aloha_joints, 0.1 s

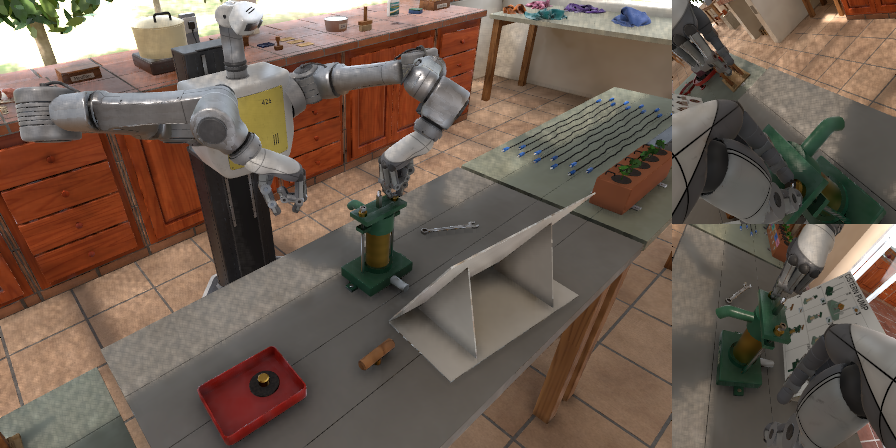R joints 107 82 -86 114 119 -54 -8, 597 -225 265, 0 0 -100, 51 86 0, 11, tips 15 31 134, 16 70 135, 7 47 80, -11 43 71. L joints 97 44 -70 78 131 -76 -53, 660 38 222, 1 0 -100, 30 95 0, 0, tips 17 -40 134, 17 -64 136, 7 -48 68, -12 -46 61. Torso joints 595. Base. Camera 1269 -652 765, -63 53 -57, 65 76 -3
[1.685, 0.775, -1.224, 1.369, 2.278, -1.332, -0.932, 0.00, 0.017, -0.040, 0.134, 0.017, -0.064, 0.136, 0.007, -0.048, 0.068, -0.012, -0.046, 0.061, 1.859, 1.425, -1.508, 1.989, 2.086, -0.935, -0.140, 0.10, 0.015, 0.031, 0.134, 0.016, 0.070, 0.135, 0.007, 0.047, 0.080, -0.011, 0.043, 0.071, 0.595, 0.000, 0.000, 0.000]

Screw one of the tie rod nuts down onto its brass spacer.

[1.680, 0.618, -1.143, 1.109, 2.312, -1.676, -1.314, 0.00, 0.018, -0.052, 0.130, 0.019, -0.050, 0.131, 0.007, -0.048, 0.068, -0.012, -0.046, 0.061, 1.859, 1.425, -1.508, 1.990, 2.086, -0.935, -0.140, 0.11, 0.015, 0.031, 0.134, 0.016, 0.070, 0.135, 0.007, 0.047, 0.081, -0.011, 0.043, 0.071, 0.596, 0.000, 0.000, 0.000]
